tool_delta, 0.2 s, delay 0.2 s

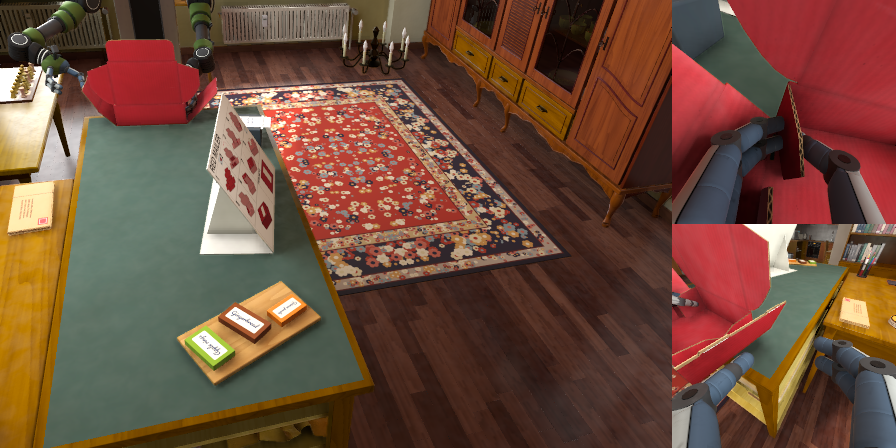R -887 827 1781, 65 39 -66, -67 -14 -73, 66, tips 0 -42 145, 12 40 147, -12 42 146. L -507 904 1805, 9 56 -82, -96 -16 -22, 0, tips 0 8 144, 12 -7 145, -12 -6 144. Base. Camera 942, 4 61 79, 100 -6 0

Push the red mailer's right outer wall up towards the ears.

R547467543494490523501t500500500i500501500m500500500 L490499506499502500500t500471481i500523488m500522490 B500500500
